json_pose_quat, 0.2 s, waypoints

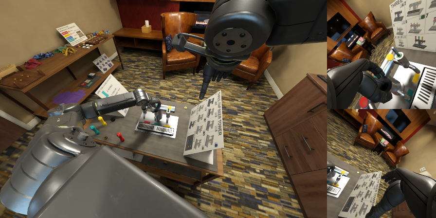R 408 56 569, 0 0 -100, 100 0 0, 81, tips 13 -10 103, 18 89 104, 3 90 105, -11 90 102, -24 88 86. L 501 314 212, 0 0 -100, -99 14 0, 40, tips 13 -12 105, 20 -64 105, 5 -64 105, -8 -34 55, -18 -33 50. Base. Camera 120 40 773, 56 32 -77, 49 -87 0
{"right": {"position": [0.408, 0.056, 0.569], "rotation": [0.000, -0.707, -0.707, 0.001], "gripper": 0.081, "thumb": [0.013, -0.010, 0.103], "index": [0.018, 0.089, 0.104], "middle": [0.003, 0.090, 0.105], "ring": [-0.011, 0.090, 0.102], "little": [-0.024, 0.088, 0.086]}, "left": {"position": [0.501, 0.314, 0.212], "rotation": [0.001, -0.656, 0.754, 0.000], "gripper": 0.040, "thumb": [0.013, -0.012, 0.105], "index": [0.020, -0.064, 0.105], "middle": [0.005, -0.064, 0.105], "ring": [-0.008, -0.034, 0.055], "little": [-0.018, -0.033, 0.050]}, "base": [0.000, 0.000, 0.000]}

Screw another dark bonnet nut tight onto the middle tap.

{"left": {"gripper": 0.032, "thumb": [0.013, -0.016, 0.105], "index": [0.020, -0.059, 0.105], "middle": [0.005, -0.059, 0.105], "ring": [-0.009, -0.034, 0.055], "little": [-0.018, -0.033, 0.049]}}
